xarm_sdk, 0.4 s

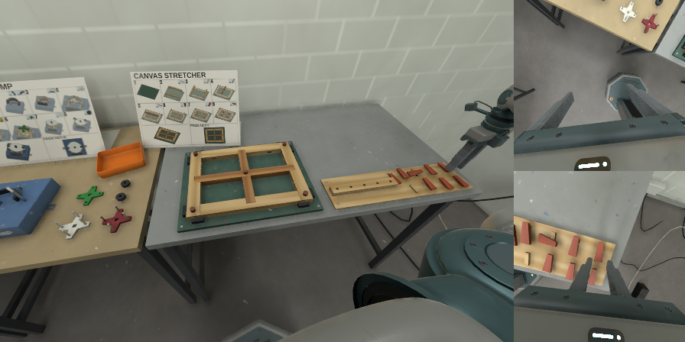R 304 -920 38, 0 0 -100, -14 -99 0, 36. L 340 432 302, 0 0 -100, 28 -96 0, 128. Base. Head -25 46. Camera 126 -35 565, 63 -29 -72, -42 -91 0
right.set_servo_cartesian([303.8, -919.7, 37.6, -179.7, 0.0, -7.9])
right.set_gripper_position(237)
left.set_servo_cartesian([340.4, 431.5, 302.5, 179.8, 0.2, 16.2])
left.set_gripper_position(850)
base.move(0.0, 0.0, 0.0)
head.move(-24.9, 45.9)

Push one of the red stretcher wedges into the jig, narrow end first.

right.set_servo_cartesian([305.2, -916.7, 38.1, -179.7, 0.0, -7.9])
left.set_servo_cartesian([340.3, 431.5, 302.5, 179.8, 0.2, 16.2])
base.move(0.0, 0.1, 0.0)
